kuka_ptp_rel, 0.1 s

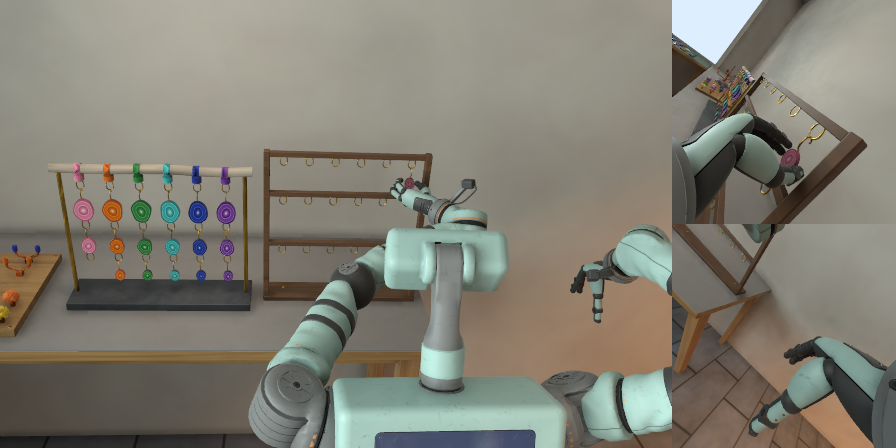R joints 80 148 -37 132 144 -68 43, 386 -359 1024, 0 0 -100, 100 0 0, 81, tips 13 -10 103, 18 89 104, 3 90 105. L joints 121 6 -60 50 40 -133 -148, 713 -54 1125, 100 -1 0, -1 -100 -5, 26, tips 13 -20 104, 18 -59 105, 3 -59 105. Torso joints 95. Base. Camera -585 250 1707, 88 -10 -47, -8 -100 6

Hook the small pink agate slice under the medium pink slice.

L: GRIP(18.1)
L: SET_index({index_x 0.0, index_y 0.9, index_z 0.0})
